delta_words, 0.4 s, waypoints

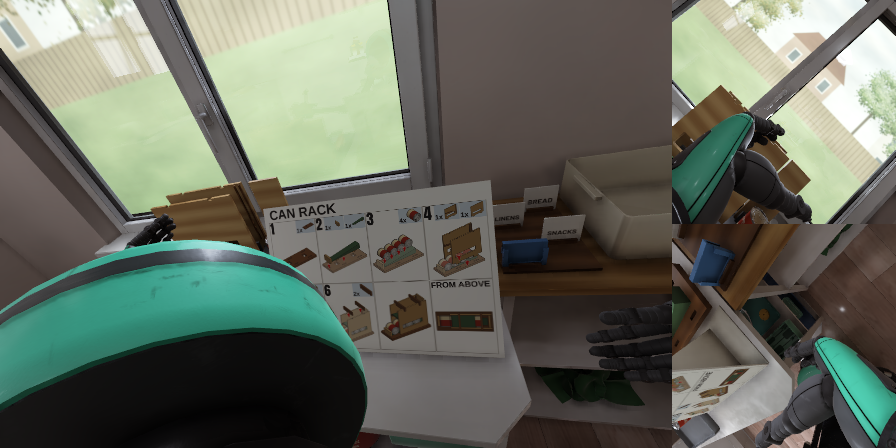R 254 399 227, -95 21 23, 27 92 27, 96, tips 15 -12 123, 21 106 124, 4 106 125, -13 107 122, -28 104 102. L -433 259 496, 81 -15 56, 58 29 -76, 95, tips 15 8 124, 21 -101 126, 4 -102 126, -12 -102 122, -27 -100 104. Base. Head 63 27. Camera 520, -14 54 83, 97 25 0

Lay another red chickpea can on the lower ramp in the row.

R right 0t500500500 L right 22 down 83 near 39 tipnear 15 cw 16 tipleft 14 close 1t500500500i500501500m500500500r500501500l500499499 B500500500
